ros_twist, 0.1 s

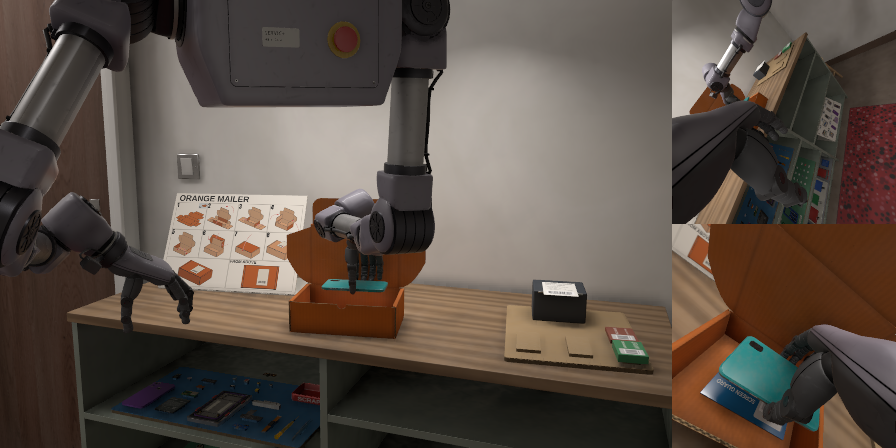R 453 -315 104, 2 3 -100, 82 -58 0, 67, tips 15 7 125, 24 89 126, 5 89 125, -15 89 121, -36 84 109. L 209 176 152, 17 -7 -98, -1 100 -8, 80, tips 14 0 124, 25 -94 126, 5 -94 125, -15 -94 122, -37 -91 108. Base. Camera -904 304 498, 91 -38 -17, -39 -92 -1

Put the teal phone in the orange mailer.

right_twist: {linear: {x: 0.000, y: 0.003, z: -0.177}, angular: {x: 0.00, y: 0.00, z: 0.00}}
right_gripper: {position: 0.052}
right_thumb: {thumb_x: 0.000, thumb_y: 0.000, thumb_z: 0.000}
right_index: {index_x: 0.000, index_y: 0.000, index_z: 0.000}
right_middle: {middle_x: 0.000, middle_y: 0.000, middle_z: 0.000}
right_ring: {ring_x: 0.000, ring_y: 0.000, ring_z: 0.000}
right_little: {little_x: 0.000, little_y: 0.000, little_z: 0.000}
left_twist: {linear: {x: 0.000, y: 0.000, z: 0.000}, angular: {x: 0.00, y: 0.00, z: 0.00}}
left_gripper: {position: 0.080}
left_thumb: {thumb_x: 0.000, thumb_y: 0.000, thumb_z: 0.000}
left_index: {index_x: 0.000, index_y: 0.000, index_z: 0.000}
left_middle: {middle_x: 0.000, middle_y: 0.000, middle_z: 0.000}
left_ring: {ring_x: 0.000, ring_y: 0.000, ring_z: 0.000}
left_little: {little_x: 0.000, little_y: 0.000, little_z: 0.000}
cmd_vel: {linear: {x: 0.000, y: 0.000}, angular: {z: 0.00}}
